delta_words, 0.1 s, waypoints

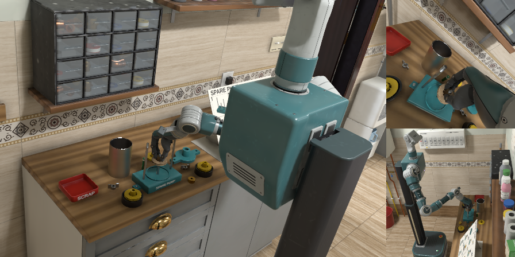R -2 762 1195, 0 100 2, -68 -1 74, 10, tips 15 33 124, 24 57 126, 6 59 126, -10 42 56, -22 41 52. Base. Camera 1721, 7 47 88, 99 -15 0

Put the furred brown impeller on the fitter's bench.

R up 56 tipnear 1 close 10t501511497i498493498m499494498r500500499l501499501 B500500500
